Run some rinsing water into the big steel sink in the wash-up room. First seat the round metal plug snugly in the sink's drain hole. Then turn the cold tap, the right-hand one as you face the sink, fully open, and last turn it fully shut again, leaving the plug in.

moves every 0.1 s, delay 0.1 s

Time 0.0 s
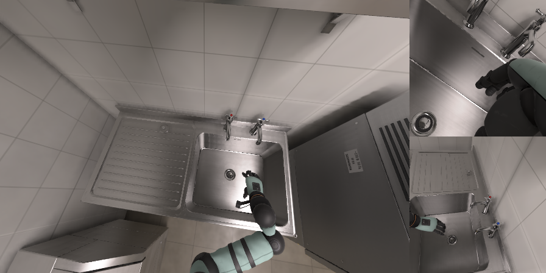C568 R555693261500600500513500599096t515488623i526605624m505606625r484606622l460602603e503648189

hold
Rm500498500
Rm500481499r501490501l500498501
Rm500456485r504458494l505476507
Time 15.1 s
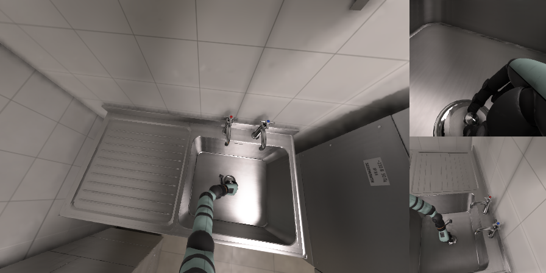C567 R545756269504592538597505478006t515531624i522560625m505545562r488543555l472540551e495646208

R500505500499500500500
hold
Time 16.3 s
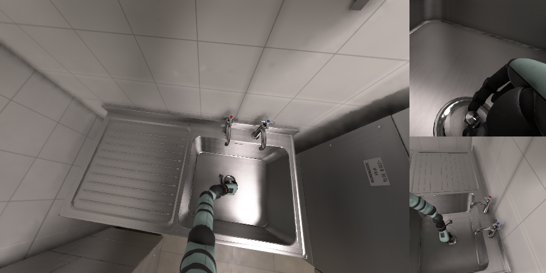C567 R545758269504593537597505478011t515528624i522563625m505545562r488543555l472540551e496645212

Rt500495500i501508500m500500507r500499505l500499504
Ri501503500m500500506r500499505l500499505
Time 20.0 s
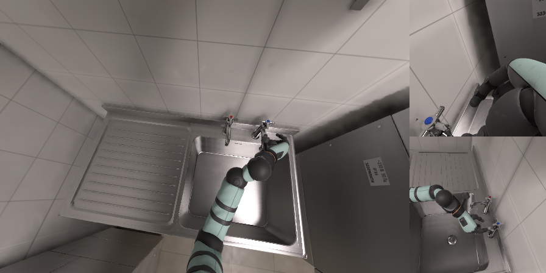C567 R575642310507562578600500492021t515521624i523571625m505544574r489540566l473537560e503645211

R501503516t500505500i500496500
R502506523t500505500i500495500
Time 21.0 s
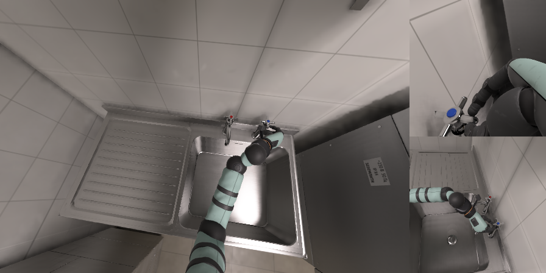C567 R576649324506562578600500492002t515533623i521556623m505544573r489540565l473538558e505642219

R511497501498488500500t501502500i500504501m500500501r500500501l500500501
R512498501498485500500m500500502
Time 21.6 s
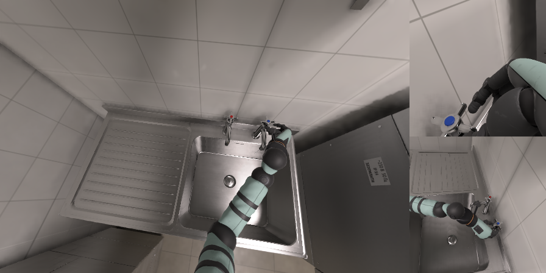C567 R581648325485565574598499520015t513522626i522562625m505544575r489540566l473538559e515641216

R511498504498484500500t503515498
R510498505498483499500t503517497
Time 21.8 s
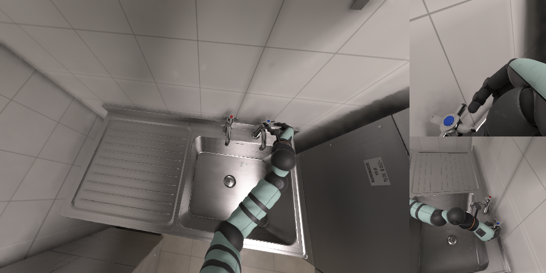C567 R582648325476567571595500532016t514522626i522562625m505544575r489540566l473538559e521639217

R510497506498483499500t503518496
R509497507498484499500t503518496
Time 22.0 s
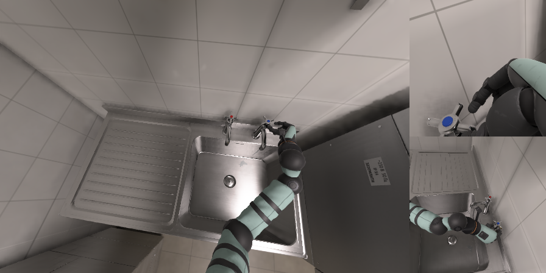C567 R583648326468568566590500544014t515524626i522562625m505544575r489540566l473538559e528636219

R509497508498484499500t503517496
R508497508498484499500t503516496
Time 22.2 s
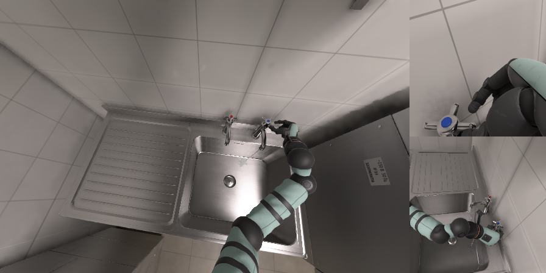C567 R584648327461569561584500554011t515527625i522562625m505544575r489540566l473538559e535631221

R508496509499484499500t503515496
R507496509499484499500t503515496
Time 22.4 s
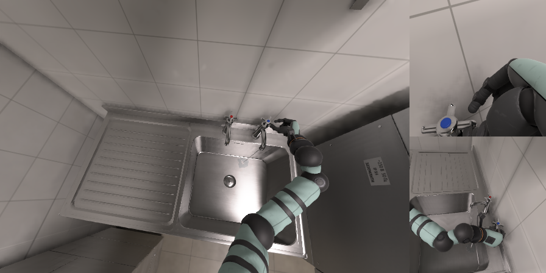C567 R585648328454571554577500564008t515530625i522562625m505544575r489540566l473538559e541626224

R506496509499485498500
R505496509499490498500t503514496
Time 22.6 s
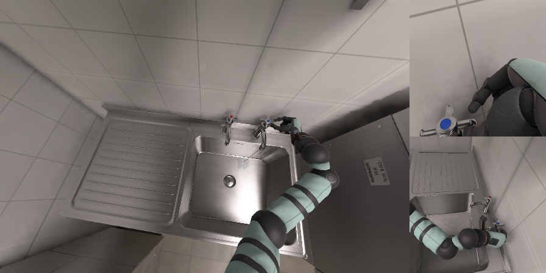C567 R586648330448571547568501573007t515531625i522562625m505544575r489540566l473538559e548619227

R504496508
R504496507
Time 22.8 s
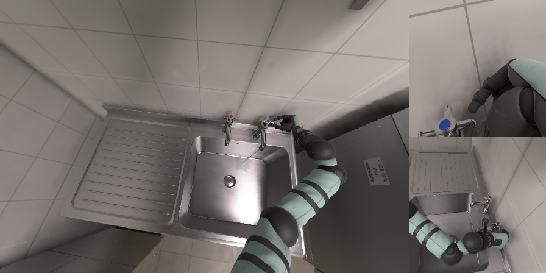C567 R586648331445572542561501579008t514530625i522562625m505544575r489540566l473538559e552614230

R503496506501501500500t504516495
R503497505
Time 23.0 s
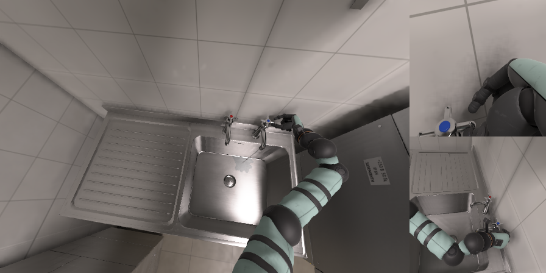C567 R586648331445573541561501579009t514528625i522562625m505544575r489540566l473538559e553612231

Rt505518494
R502497503t506519494
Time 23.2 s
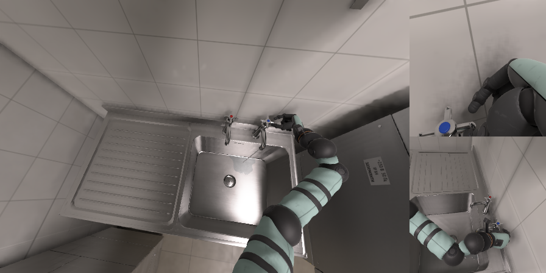C567 R586648331445572542561501579010t513528625i522562625m505544575r489540566l473538559e553612231

R496500499
R491504494t506519494
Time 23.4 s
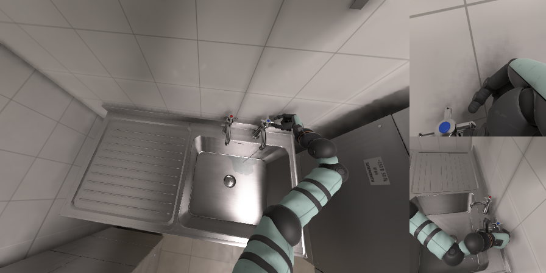C567 R586648331445572542561501579009t514528624i522562625m505544575r489540566l473538559e552613231

R491503492t505517495
R495501492500501500500t504510497
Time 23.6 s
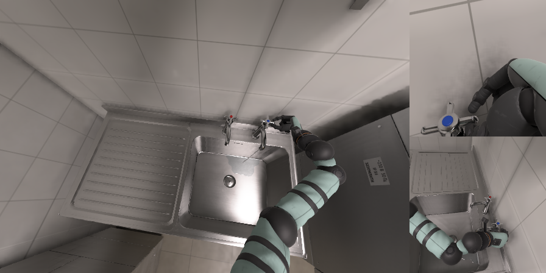C567 R584649329445572542561500579001t516537622i522562625m505544575r489540566l473538559e550616229

R498500494501507501500t503504500
R497500494501513501500t501499501i500497500
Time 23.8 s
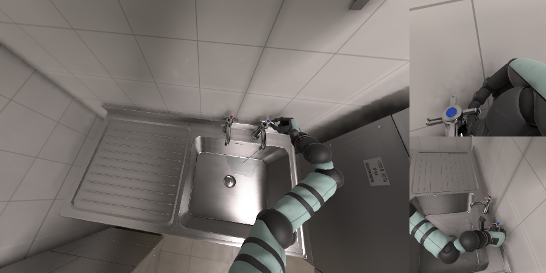C567 R583649328446572543562500579000t518544620i522565626m505544575r489540566l473538559e549618227

R495501493501516501500t500496502i500495499
R495501493502516502500t497491503i499492499
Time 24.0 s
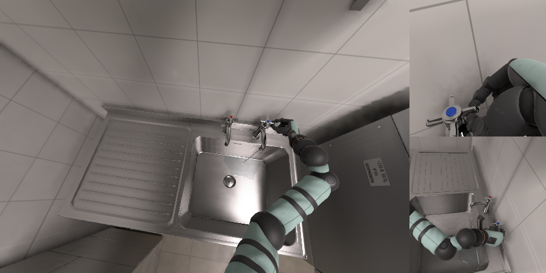C567 R582649327449571548569500572000t519545621i522568627m505544575r489540566l473538559e544624224

R495502492502516502500t497489503i499490498
R494501492502517501500t497491502i499489497
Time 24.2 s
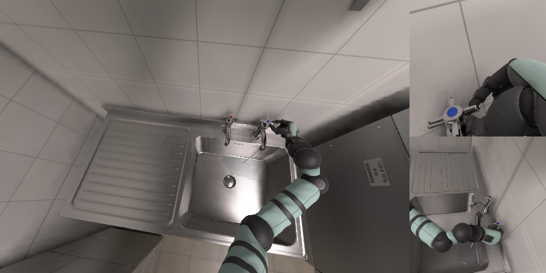C567 R582649326455570555577500563000t518541622i522569627m505544575r489540566l473538559e538629221

R493501493502517501500t498494501i499488497
R492502494502516501500i499487496
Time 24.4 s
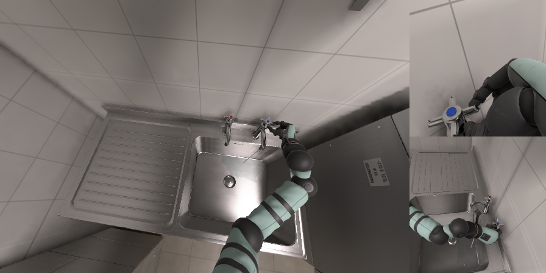C567 R581649325461569562585500553007t516534624i522568627m505544575r489540566l473538559e531634219

R492501495502516500500i499486496
R491501495502517500500i499485495
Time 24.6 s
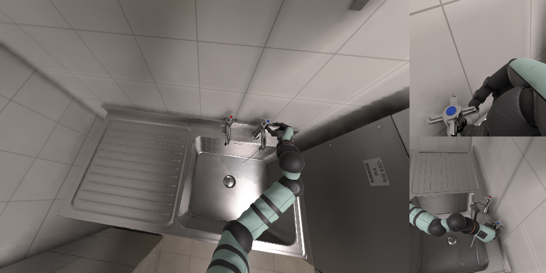C567 R580649324469567567591500542009t515532624i522568627m505544575r489540566l473538559e524638216

R491501496502517500500
R490501497502516500500i499485495
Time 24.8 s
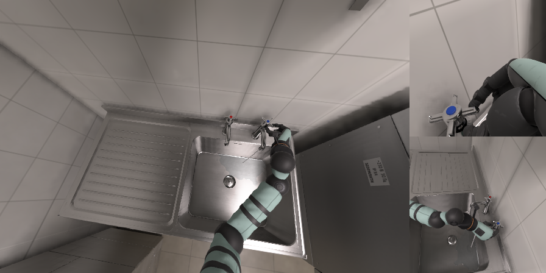C567 R579649324477566571595500531008t515531624i522566626m505544575r489540566l473538559e517641215

R490500497503516500500i499485496
R489501498503517500500
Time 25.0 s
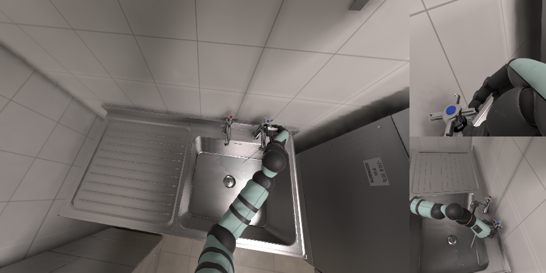C567 R578649323486565575598500519008t515531624i522565626m505544575r489540566l473538559e512643214

R489501500502517500500i499486496
R489501501501515499500
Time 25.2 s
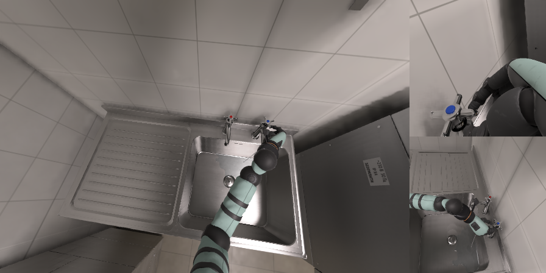C567 R576649323495563578600500506007t515531624i522563626m505544575r489540566l473538559e507643214

R489501501500509499500
R490500501
